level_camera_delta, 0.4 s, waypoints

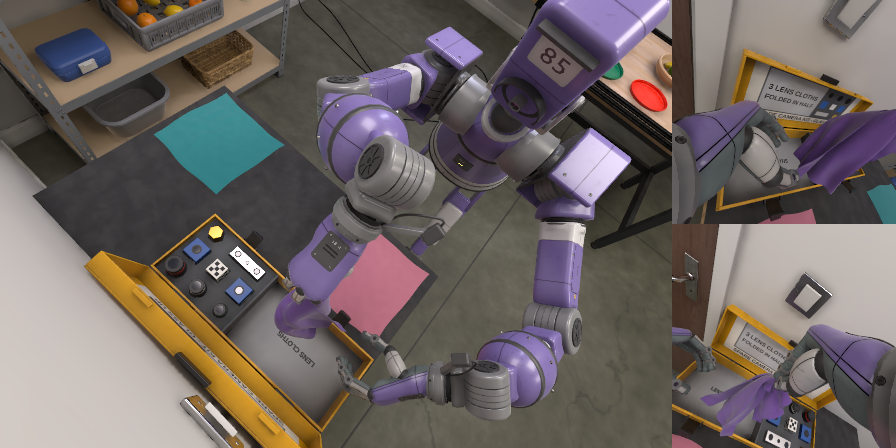R 79 510 125, 0 100 0, -65 0 -76, 0, tips 15 39 125, 22 50 126, 5 48 125, -13 47 121. L 178 654 53, -53 50 68, 66 -27 71, 45, tips 15 -16 124, 21 -77 125, 4 -76 125, -13 -77 121. Base. Camera 1663, 19 89 41, 98 -21 0

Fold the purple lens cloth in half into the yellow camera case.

R500500500t504534483i497480490m500490495r500500500 L480503515504503484501t500500500i500500500m500500500r500499500 B500500500
